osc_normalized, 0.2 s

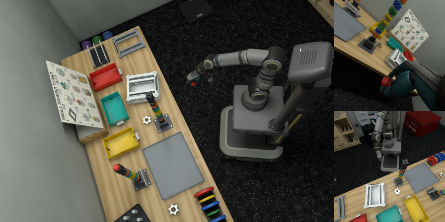R 417 -41 897, 0 0 -100, 98 18 0, 11, tips 14 23 104, 14 56 105, 5 38 53. Base. Camera 272 672 2268, 19 -35 -92, -98 -11 -16

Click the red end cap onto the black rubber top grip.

[0.004, -0.001, 0.109, 0.000, 0.000, 0.000, 1.00, 0.000, 0.000, 0.000, 0.000, 0.000, 0.000, 0.000, 0.000, 0.000, 0.000, 0.000, 0.000]
